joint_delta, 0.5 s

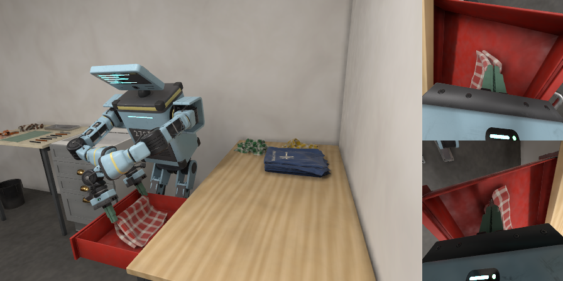R joints 87 12 -97 107 59 -57 93, 328 117 810, -3 49 -87, -9 87 49, 2. L joints 106 7 -114 68 74 -90 -107, 563 142 813, 9 50 -86, 16 -86 -49, 2. Torso joints 439. Base. Camera 1259 984 1448, -86 -43 -29, -43 90 -5

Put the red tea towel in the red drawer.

R508487472479505444503498 L477507513498498580496498 B500500500
